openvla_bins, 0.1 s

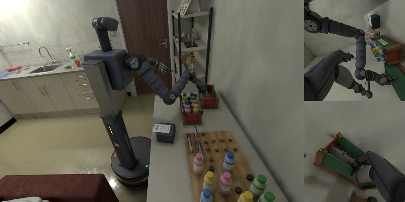R 433 -82 1271, 18 81 55, 97 -5 -25, 0, tips 15 41 124, 24 54 125, 6 55 125, -10 43 56, -22 42 51. L 162 -259 1284, 88 38 -28, 43 -38 82, 96, tips 15 12 123, 21 -106 124, 4 -106 125, -13 -107 122, -28 -104 102. Base. Camera 1572, -13 -83 -54

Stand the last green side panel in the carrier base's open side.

128 130 129 128 128 128 0 128 128 128 128 128 128 128 128 128 128 128 128 128 128 128 128 128 128 128 128 128 255 128 128 128 128 128 128 128 128 128 128 128 128 128 128 128 128 128 128
